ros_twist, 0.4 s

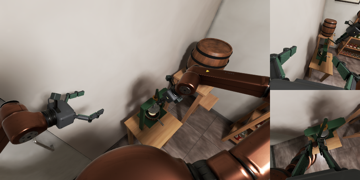R 428 -290 1247, 36 16 -92, 38 -93 -1, 21. L 441 89 1374, 53 -71 -47, -83 -55 -11, 138. Camera 62 -21 1862, 62 -17 -77, -27 -96 0

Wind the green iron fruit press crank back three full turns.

right_twist: {linear: {x: 0.084, y: -0.216, z: 0.001}, angular: {x: -0.02, y: 0.06, z: -0.01}}
right_gripper: {position: 0.015}
left_twist: {linear: {x: 0.000, y: -0.001, z: 0.001}, angular: {x: 0.00, y: 0.00, z: 0.00}}
left_gripper: {position: 0.138}
